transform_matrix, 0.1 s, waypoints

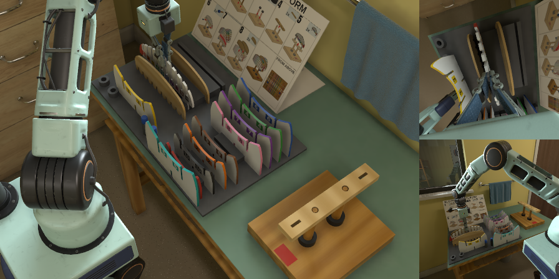R 483 380 127, 0 0 -100, 100 -2 0, 5. Base. Camera -65 -584 1195, 36 49 -80, 80 -60 -1
matrix: 0.015 1.000 0.002 0.483 1.000 -0.015 -0.005 0.380 -0.005 0.003 -1.000 0.127; gripper: 0.005
base: 0.000 0.000 0.000

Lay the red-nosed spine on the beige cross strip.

matrix: 0.004 1.000 -0.003 0.483 1.000 -0.004 0.004 0.380 0.004 -0.003 -1.000 0.129; gripper: 0.000
base: 0.000 0.000 0.001
